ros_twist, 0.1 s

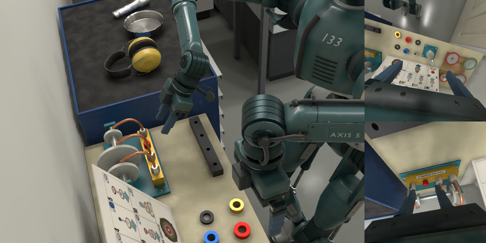R 506 -118 130, 53 -2 -85, 3 100 0, 48. L 441 344 339, 0 0 -100, 0 100 0, 110. Base. Camera 653 725 997, -16 -68 -71, -94 33 -10

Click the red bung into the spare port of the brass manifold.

right_twist: {linear: {x: -0.070, y: 0.005, z: 0.067}, angular: {x: 0.00, y: 0.00, z: 0.00}}
right_gripper: {position: 0.060}
left_twist: {linear: {x: 0.000, y: 0.000, z: 0.000}, angular: {x: 0.00, y: 0.00, z: 0.00}}
left_gripper: {position: 0.110}
cmd_vel: {linear: {x: 0.000, y: 0.000}, angular: {z: 0.00}}
